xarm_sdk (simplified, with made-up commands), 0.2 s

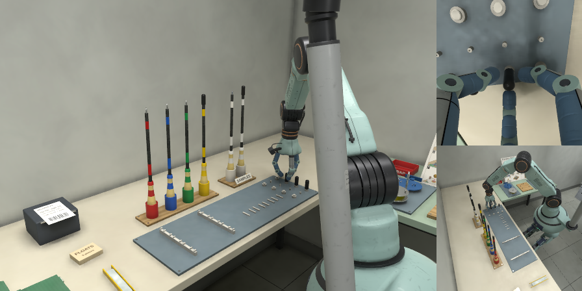R 384 -341 38, -1 0 -100, 78 -63 0, 27, tips 0 -22 147, 18 10 146, -18 11 147. Base. Camera -342 762 603, 67 -67 -33, -71 -71 1
arm.set_servo_cartesian([383.9, -340.8, 37.7, -179.8, 0.3, 51.2])
arm.set_gripper_position(159)
arm.move_thumb(0.0, -21.7, 146.7)
arm.move_index(18.1, 10.4, 146.3)
arm.move_middle(-18.3, 10.7, 146.5)
base.move(0.0, 0.0, 0.0)

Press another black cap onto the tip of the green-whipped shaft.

arm.set_servo_cartesian([384.0, -340.9, 37.7, -179.9, 0.3, 51.2])
arm.set_gripper_position(179)
arm.move_thumb(0.0, -22.4, 146.9)
arm.move_index(19.4, 11.3, 146.7)
arm.move_middle(-19.8, 11.6, 146.7)
base.move(-0.2, -0.1, 0.0)
